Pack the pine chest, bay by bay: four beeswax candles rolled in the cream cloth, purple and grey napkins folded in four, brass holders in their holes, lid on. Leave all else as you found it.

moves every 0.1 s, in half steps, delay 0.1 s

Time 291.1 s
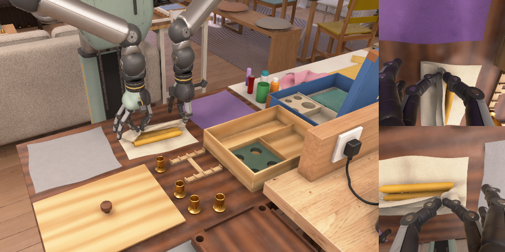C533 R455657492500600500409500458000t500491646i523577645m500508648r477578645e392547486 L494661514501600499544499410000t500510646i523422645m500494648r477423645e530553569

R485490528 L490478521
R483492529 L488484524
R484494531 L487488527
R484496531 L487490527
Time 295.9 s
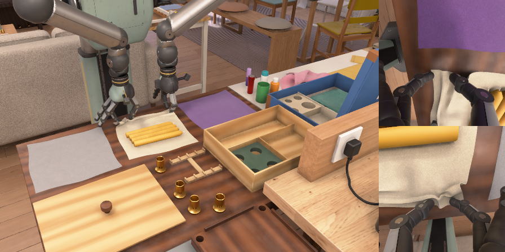C533 R437669525500600500409500457027t500477645i523601630m500521646r477601630e395554485 L479670544500600500544500410028t500523645i523399631m500478647r477399631e535558572

R498498501 L497498504r500499499
R496498500 L498498505
L497498508
R496500500 L496500509
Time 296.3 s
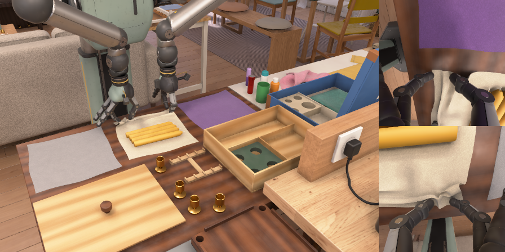C533 R437669525500600500409500457027t500477645i523603629m500521646r477603629e394554484 L479669545500600500544500410028t500523645i523398630m500478647r477398629e535558572

R495500498 L496500509
R495500498 L495500507
R496498500 L495498507
R496498500 L496498506
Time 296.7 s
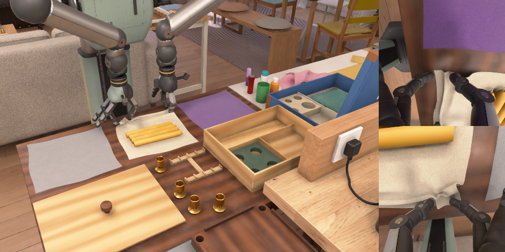C533 R436670524500600500410500457027t500477645i523603629m500521646r477603629e393554484 L478670546500600500544500410028t500523645i523398629m500478647r477397629e535558572

hold
hold
L499500503
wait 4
R499496503t500502500m500498500 L498496501
R499492503t500503499i500499501m500496499 L498492501
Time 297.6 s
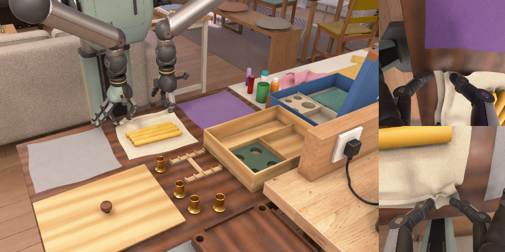C533 R436670524500600500410500457027t500477645i523603629m500521646r477603629e393554484 L478670547500600500544500410028t500523645i523398629m500478647r477397629e534558572

R498482501t500501500i500500499m500500501 L499484503
R500470500t500502500i500499500m500499500 L499474503
R504456498t500506499i500497502m500492498r500498502 L499462503e501470511
R507448496500502500500t500501500i500501499m500498500r500500499 L500450500e501460515
